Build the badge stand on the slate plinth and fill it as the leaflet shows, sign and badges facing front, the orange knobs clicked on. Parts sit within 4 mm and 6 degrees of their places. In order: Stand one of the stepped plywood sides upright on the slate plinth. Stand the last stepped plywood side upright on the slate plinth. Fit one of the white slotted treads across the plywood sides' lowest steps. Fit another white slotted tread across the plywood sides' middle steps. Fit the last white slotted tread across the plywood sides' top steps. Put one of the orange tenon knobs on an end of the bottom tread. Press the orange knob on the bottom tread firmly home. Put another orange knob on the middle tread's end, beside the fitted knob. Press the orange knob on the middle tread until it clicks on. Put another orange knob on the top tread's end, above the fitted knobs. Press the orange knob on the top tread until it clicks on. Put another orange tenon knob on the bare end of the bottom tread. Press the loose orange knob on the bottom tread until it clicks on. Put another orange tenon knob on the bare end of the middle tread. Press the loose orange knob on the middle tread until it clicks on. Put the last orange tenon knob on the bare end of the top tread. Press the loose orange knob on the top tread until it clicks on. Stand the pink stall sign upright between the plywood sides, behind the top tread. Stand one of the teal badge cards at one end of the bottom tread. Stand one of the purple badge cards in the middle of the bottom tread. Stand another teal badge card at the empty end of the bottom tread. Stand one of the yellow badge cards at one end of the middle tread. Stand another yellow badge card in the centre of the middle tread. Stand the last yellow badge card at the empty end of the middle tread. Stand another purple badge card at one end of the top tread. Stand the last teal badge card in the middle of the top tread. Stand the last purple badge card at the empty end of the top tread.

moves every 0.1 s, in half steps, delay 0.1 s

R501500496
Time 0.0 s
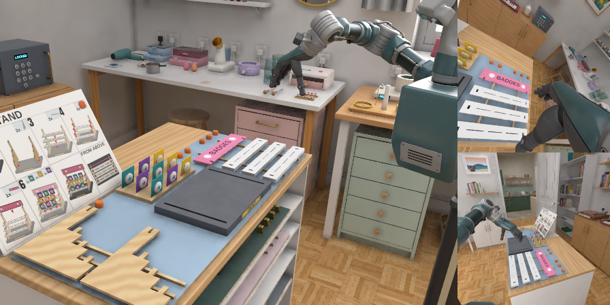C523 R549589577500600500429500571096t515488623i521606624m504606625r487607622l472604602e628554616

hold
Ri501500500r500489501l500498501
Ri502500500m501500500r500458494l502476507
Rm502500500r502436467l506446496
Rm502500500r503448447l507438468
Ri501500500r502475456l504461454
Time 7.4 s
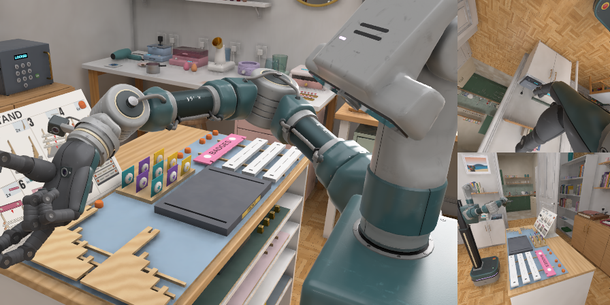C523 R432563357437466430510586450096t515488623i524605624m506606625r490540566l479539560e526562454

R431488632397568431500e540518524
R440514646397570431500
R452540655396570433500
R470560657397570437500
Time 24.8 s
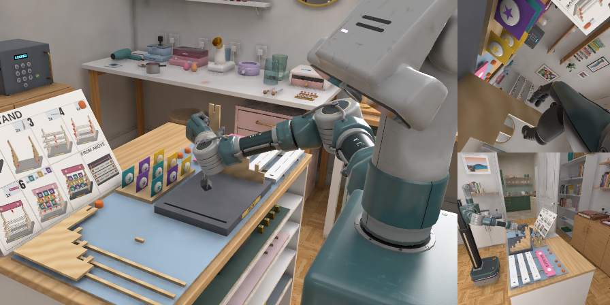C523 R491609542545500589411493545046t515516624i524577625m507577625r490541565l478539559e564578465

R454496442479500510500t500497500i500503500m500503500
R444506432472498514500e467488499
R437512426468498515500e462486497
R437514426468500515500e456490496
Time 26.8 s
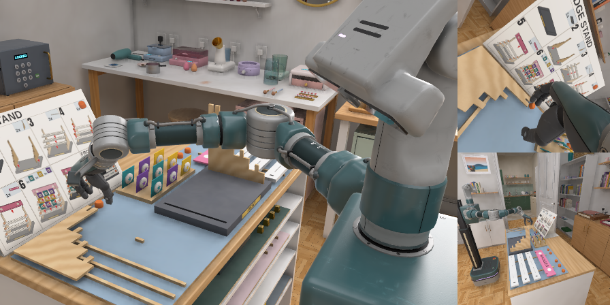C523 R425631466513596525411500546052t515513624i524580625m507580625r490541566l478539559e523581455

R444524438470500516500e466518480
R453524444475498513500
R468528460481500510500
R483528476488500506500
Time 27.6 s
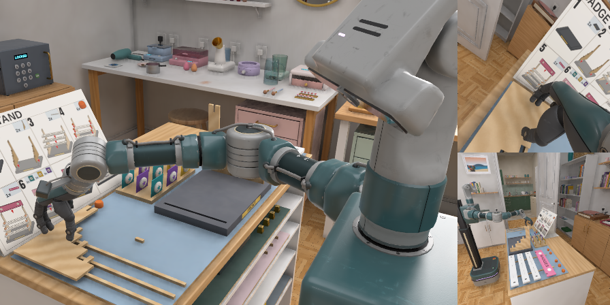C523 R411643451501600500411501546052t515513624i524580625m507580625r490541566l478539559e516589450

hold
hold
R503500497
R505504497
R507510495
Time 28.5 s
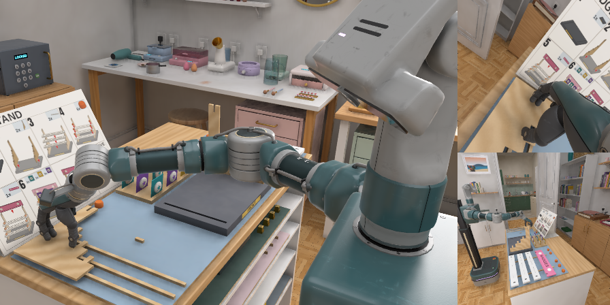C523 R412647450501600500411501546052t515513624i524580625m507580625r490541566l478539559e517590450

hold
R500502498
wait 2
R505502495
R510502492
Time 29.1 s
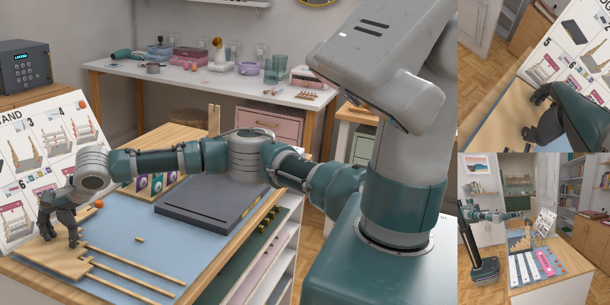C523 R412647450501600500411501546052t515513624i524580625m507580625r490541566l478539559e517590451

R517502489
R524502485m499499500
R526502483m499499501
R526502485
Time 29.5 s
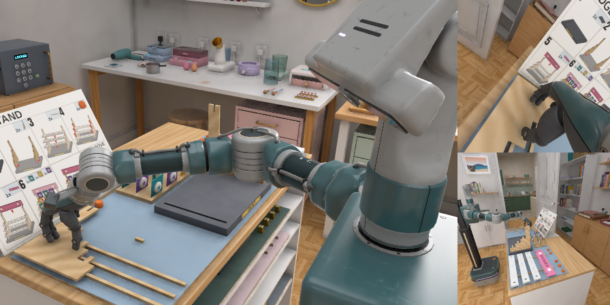C523 R416647448501600500411501546052t515513624i524581625m506581625r490541566l478539559e521591453

R519502488
R514500491m500498500
R508494494
R502488498
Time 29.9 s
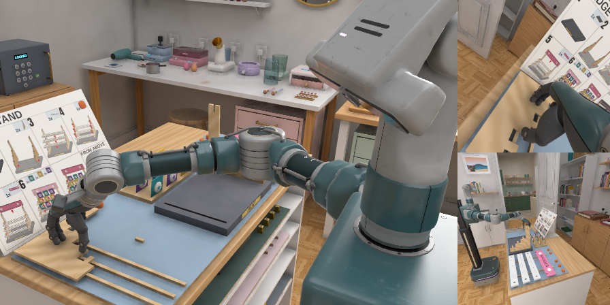C523 R420647446501600500411501546053t515513624i524580625m506581626r490541566l478539559e523590454

R500484508
R499488520e500492500
R497494538e500492500
R495496550
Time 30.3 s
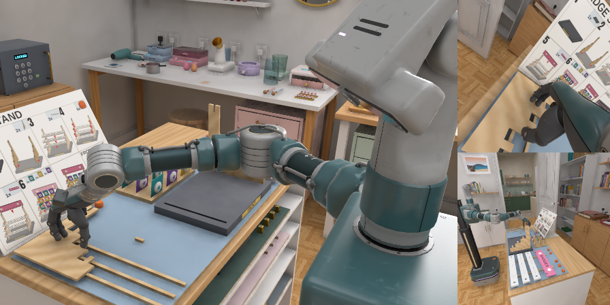C523 R419644450501600500411501546052t515513624i524580625m506580626r490541566l478539559e523589454

R493498556
R493496556
R496496552
R495496548
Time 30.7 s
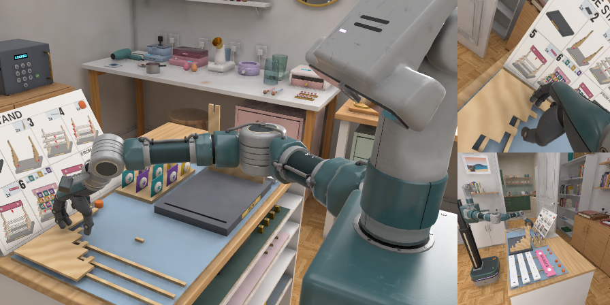C523 R418644463502600499411502546052t515513624i524580625m506580626r490541566l478539559e522589454

R496498536
R499498522
R500498508
hold
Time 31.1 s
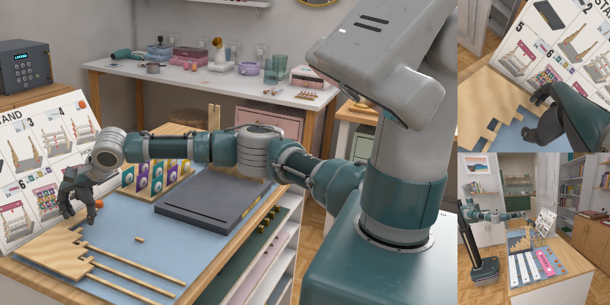C523 R417644470502600499411502546052t515513624i524580625m506580626r490541566l478539559e521589453

hold
hold
R507498489
R516498477
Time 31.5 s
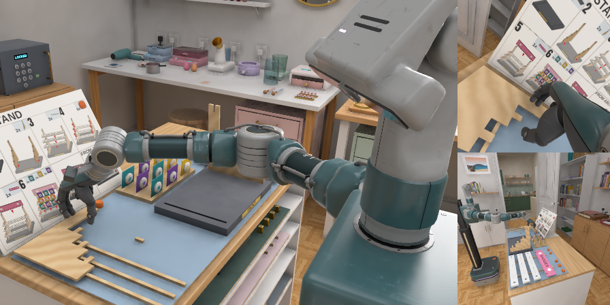C523 R417644469501600499411501546052t515513624i524580625m506580626r490541566l478539559e522589454

R526498459
R536498443e531492517
R545498430
R548498425
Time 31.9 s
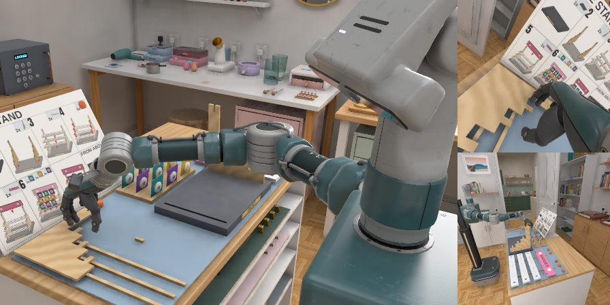C523 R424644458501600500411501546052t515513624i524580625m506580626r490541566l478539559e529588457

R549498423
R549500423
R542500432
R533500444
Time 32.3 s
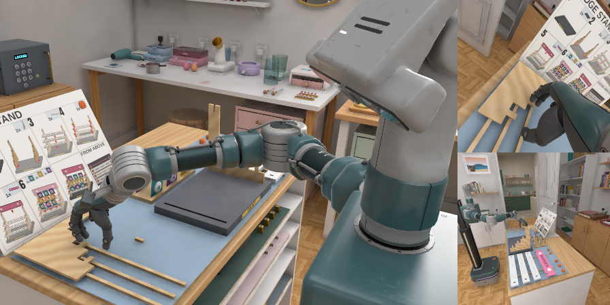C523 R434644443501600500411501546052t515513624i524580625m506580626r490541566l478539559e535589460

R521504464
R510510482e500498500
R506510493
R501506496
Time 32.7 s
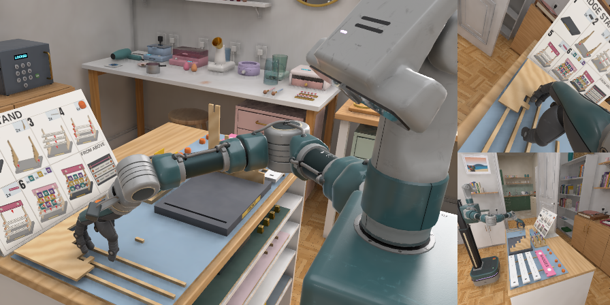C523 R437645438501600500411501546052t515513624i524580625m506580626r490541566l478539559e536589460

R500508498
R500510498
R500510498
R500506498
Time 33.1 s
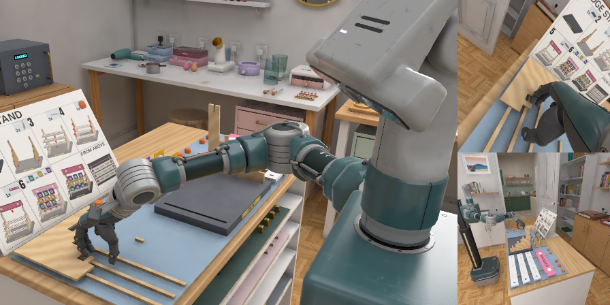C523 R437648438501600500411501546052t515513624i524580625m506580626r490541566l478539559e536590460

hold
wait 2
R505498495
R510498492
R517498489
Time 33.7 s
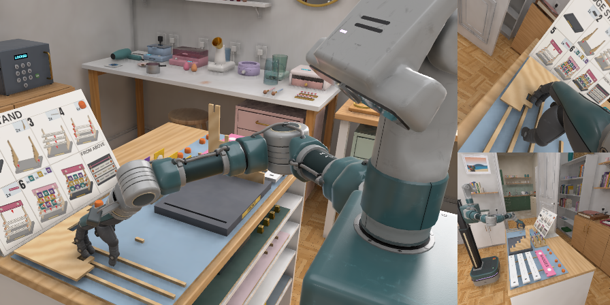C523 R438648438501600500411501546052t515513624i524581625m506580626r490541566l478539559e536590460

R522500486
R524500485
R524498485
R519498488
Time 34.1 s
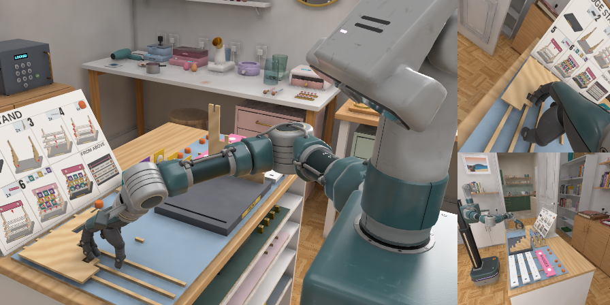C523 R442648436501600500411501546052t515513624i524581625m506580626r490541566l478539559e540590461

R512498492
R503490497
R498482500
R490482508
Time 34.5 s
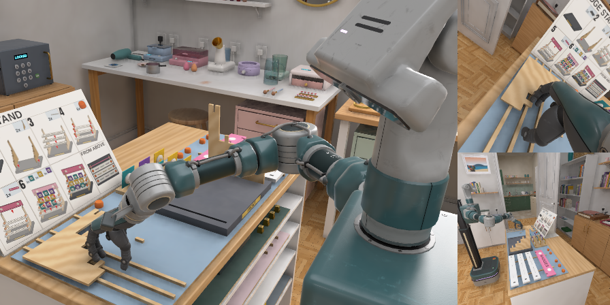C523 R444647435501600500411501546052t515513624i524581625m506580626r490541566l478539559e540590461

R481488522
R466492541
R454494557e477494493
R447496568e471490491
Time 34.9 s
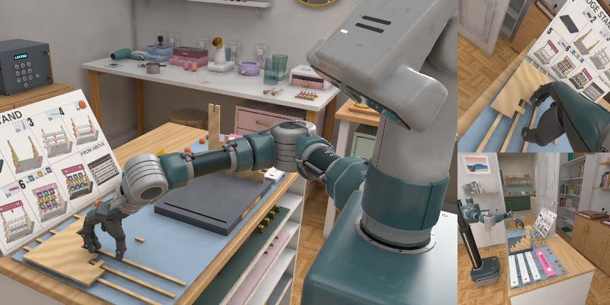C523 R439645442502600499411502546052t515513624i524581625m506580626r490541566l478539559e537589461

R444498573
R442498575
R444496573
R450496566
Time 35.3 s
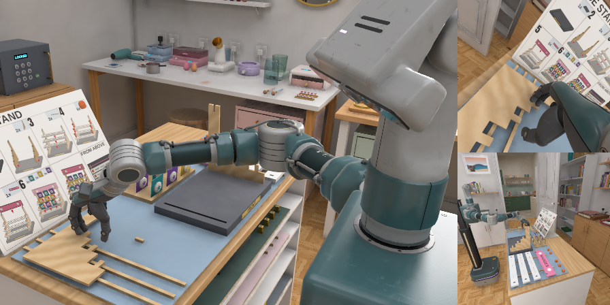C523 R426644458502600499411502546052t515513624i524581625m506580626r490541566l478539559e529588457

R456496556
R471498538
R483498521
R494498509
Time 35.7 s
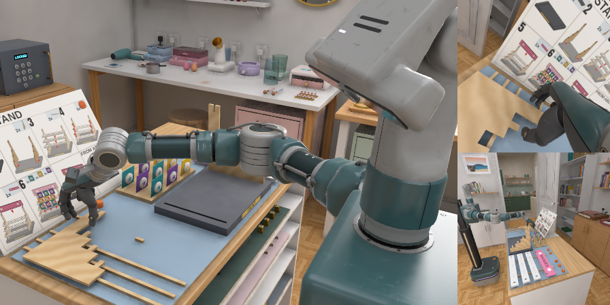C523 R417644469502600499411502546052t515513624i524581625m506580626r490541566l478539559e522589453

hold
hold
hold
R499504496
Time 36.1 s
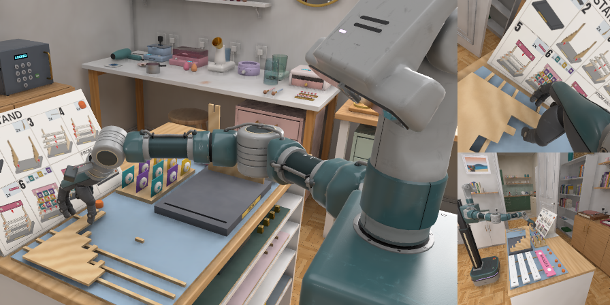C523 R417644470501600499411501546052t515513624i524581625m506580626r490541566l478539559e521589453

R497510497500498500500
R497520497
R497524495500498500500t500503500i500497500m501497499
R499520496t500505500i500498500
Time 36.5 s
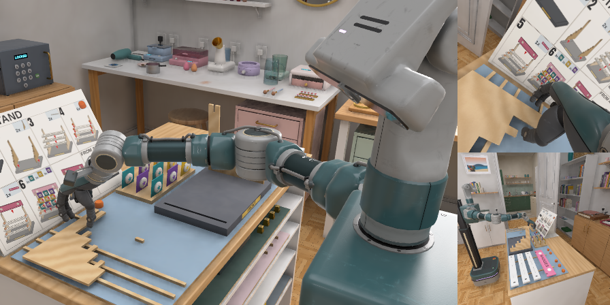C523 R416648470502600499410502544051t515513624i524580625m506579625r490541566l478539559e520591452

R501512496t501516498i499492499m500492498r500500498l501500498
Rt500501500i500499500m500500501r500499500l501500500
R501500496t501512498i500493499m500494499r500500498l501500499
Rt499498501i500499501m500499501r500500501l500500501
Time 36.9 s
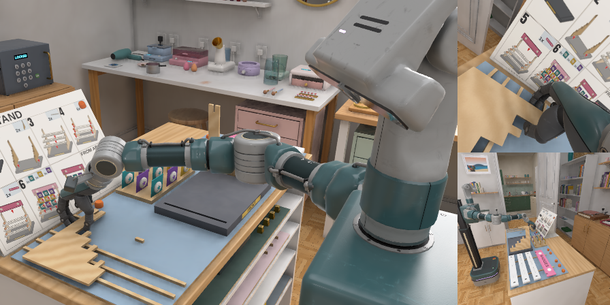C523 R416650470501600499410502544038t515522623i523575625m506575625r490540565l479539559e520592452

Rt500505501i500493500m500493500
Rt499495501i500490501m500501501
Ri500488500
Rt500507498i500499499m500497499
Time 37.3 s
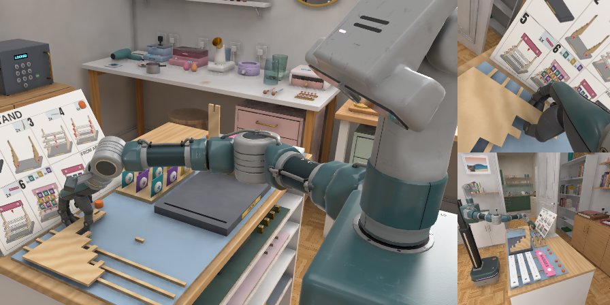C523 R416650470501600499410502544035t515520624i524567626m506573625r490540566l478539559e520592452

Rt502526494i499496498m499489497r500500497l501500498
Rt504540486i498491496m499482494
Rt505537486i498484495m499483494r500500497l501500497
Ri498481494m500481493r500500497
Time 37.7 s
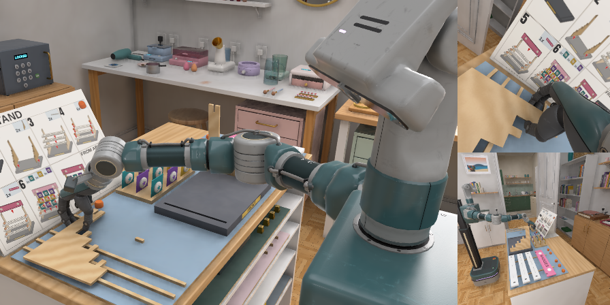C523 R416650470501600499410502544029t515526624i523570625m506570625r490540563l479539557e520592452

Rl501500498
Rr500500497l500500498
Rt504536485r500500497l500500498
hold
Rr500501497l500501498
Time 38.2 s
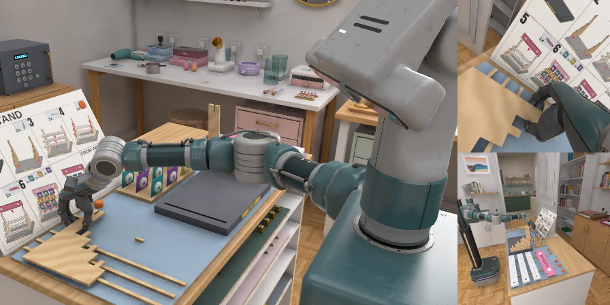C523 R416650470501600499410502544029t516526624i524569625m507570625r490540560l479540554e520592452

R500494498504500499500
R501488496507498497500
R499478494513498495500r500501498l500501498e491482496
R498470491521500490500e479470491
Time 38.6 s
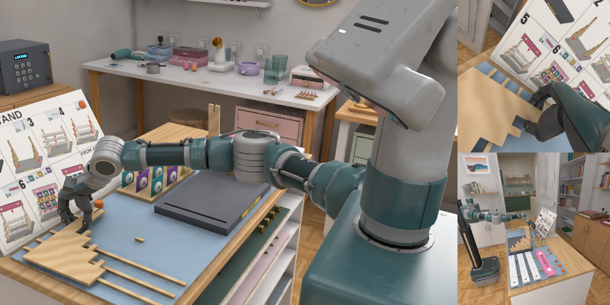C523 R416648470503600503410501544029t516526624i524569625m507570625r490541558l478541552e519590452

R495460487525500487500
R494454482530500484500r499502499
R492452480535500483500
R491454477535500483500
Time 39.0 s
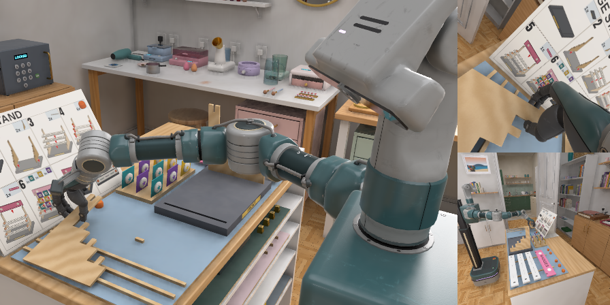C523 R415640468513596523410501544029t516526624i524569625m507570625r490542556l478541551e513583448

R489456475533500483500
R488458473532500485500
R488460471534498485500
R487462468535498483500
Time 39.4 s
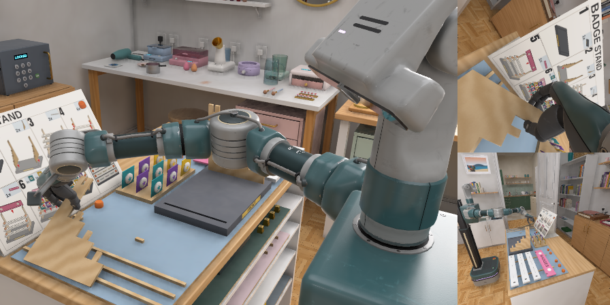C523 R412630464523585547410500544029t516526624i524569625m507570625r489543556l478541551e505578441

R487460468533500483500
R488458471533500483500
R491458475530500484500e462480452
R492460480527500488500
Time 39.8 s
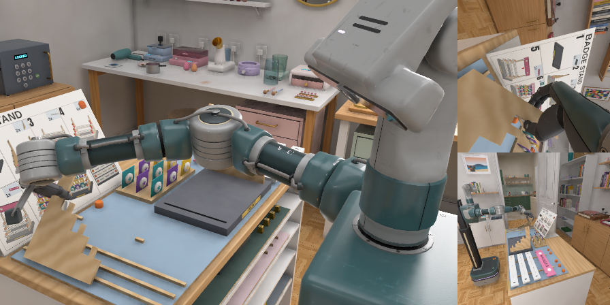C523 R410621459532567566410500544029t516526624i524569625m507570625r489543556l478541551e497574432

R497464485521500490500
R506470493514500493500
R525472508512500492500
R544472522512500492500
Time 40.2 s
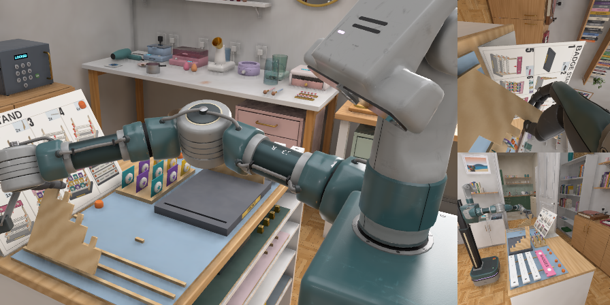C523 R410614458536555575410500544029t516526624i524570625m507570625r489543556l478541551e496570430

R566472536514500491500
R578476543519500488500
R585480548522502485500e554478549
R589484549522502485500e555476546
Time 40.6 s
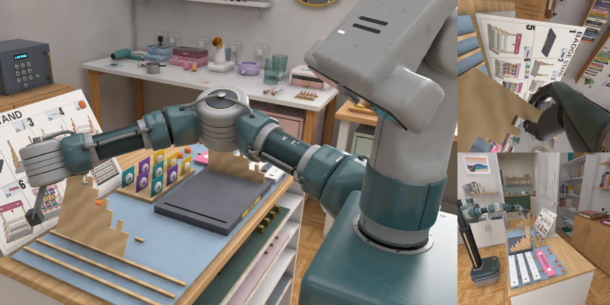C523 R425608467540542582410501543029t516526624i524570625m507570625r489543556l478541551e507565441

R589484549522500485500e560478544
R589486551522500485500e562484543
R589486551522502486500e563488539
R589488551522502486500e564488535
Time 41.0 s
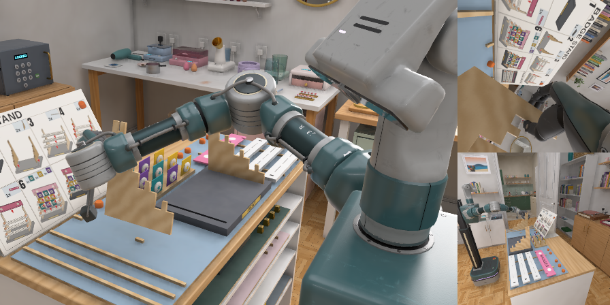C523 R444604479544523587410504544029t516526624i524570625m507570625r489543556l478541551e521561451

R585488548522500486500
R580490545520500486500e566506534
R565496538515502489500e557520529
R549504528512502492500e546532525
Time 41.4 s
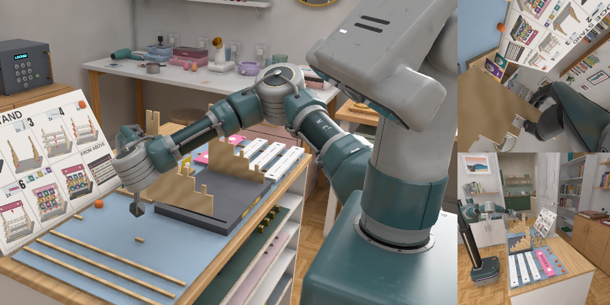C523 R462602490545505589411505545029t517526624i524570625m507570625r489543556l478541551e535561458

R526518512507500495500e523534516
R512528503503500497500e505530507
R502530498e497524503
R500524498e492516500
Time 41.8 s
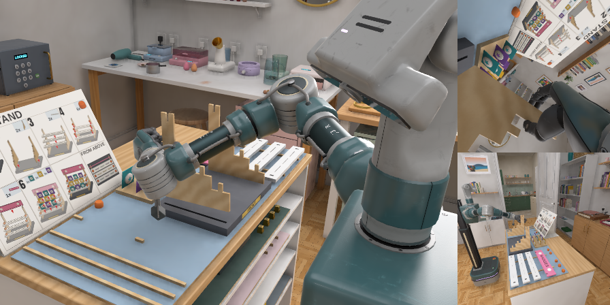C523 R467606493545500589411506545029t517526624i524570625m507569625r489543556l478541551e538567460

R500512498e494504499
Rt502536485
hold
hold
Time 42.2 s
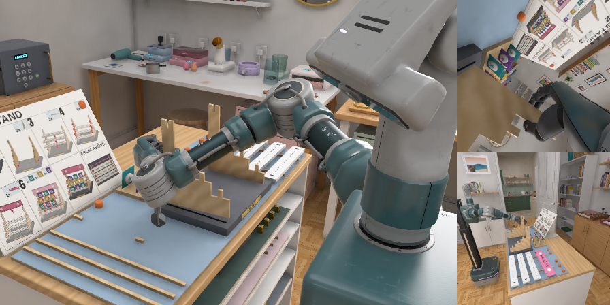C523 R467609493545500589411506545029t517526624i524570625m507570625r489543556l478541551e537568460

hold
hold
R502502498500502498500
hold
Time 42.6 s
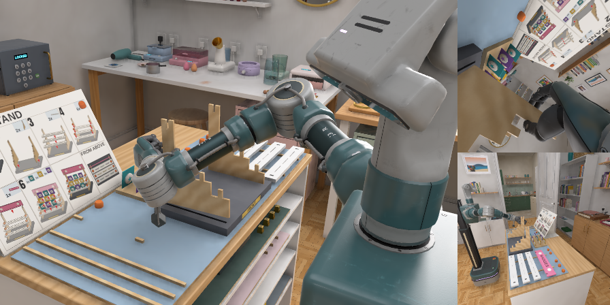C523 R467609493545500589411506545029t516526624i524570625m507570625r489543556l478541551e537568460

R501504496498500498500
R501504496
R501504496
R500504498
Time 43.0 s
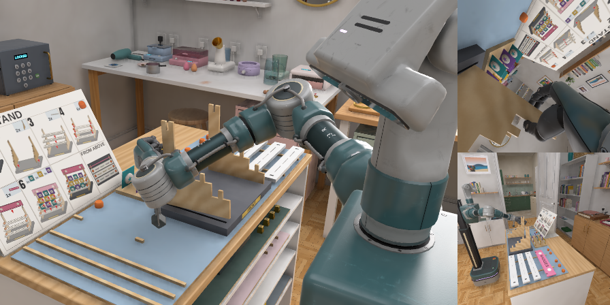C523 R467610493546500589411508546029t516526624i524570625m507570625r489543556l478541551e537568460

R500504498
hold
R501502496
R498500498502500500500
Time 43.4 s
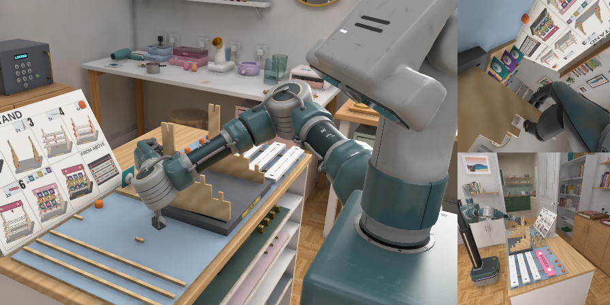C523 R467611493546500589411508546029t516526624i524570625m507570625r489543556l478541551e536569460

R496500499502500502500t501535485
R494498501503500505500
R494498501503500507500
R494500501503500507500
